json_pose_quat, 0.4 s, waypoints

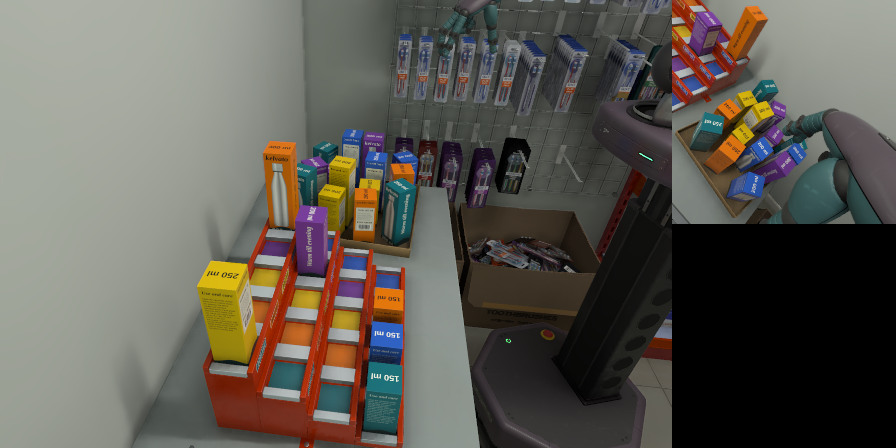R 406 -229 448, 0 0 -100, 100 0 0, 96, tips 15 -12 123, 24 105 124, 6 106 125, -10 39 68, -22 39 60. Base. Camera 895 746 721, -16 -80 -59, -98 18 1
{"arm": {"position": [0.406, -0.229, 0.448], "rotation": [0.000, -0.707, -0.707, 0.001], "gripper": 0.096, "thumb": [0.015, -0.012, 0.123], "index": [0.024, 0.105, 0.124], "middle": [0.006, 0.106, 0.125], "ring": [-0.010, 0.039, 0.068], "little": [-0.022, 0.039, 0.060]}, "base": [0.000, 0.000, 0.000]}

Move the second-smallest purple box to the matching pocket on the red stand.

{"arm": {"position": [0.406, -0.230, 0.378], "index": [0.023, 0.106, 0.124], "ring": [-0.010, 0.040, 0.066], "little": [-0.021, 0.039, 0.060]}}
